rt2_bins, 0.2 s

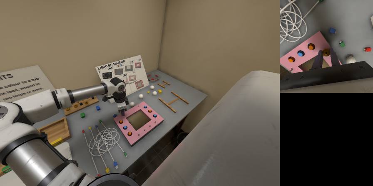R 622 -208 65, 1 0 -100, 94 -34 1, 23. Base. Head -38 40. Camera 237 -52 575, 60 -47 -65, -62 -79 0

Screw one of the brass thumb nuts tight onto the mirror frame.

0 127 128 122 128 128 128 224 128 128 128 128 128
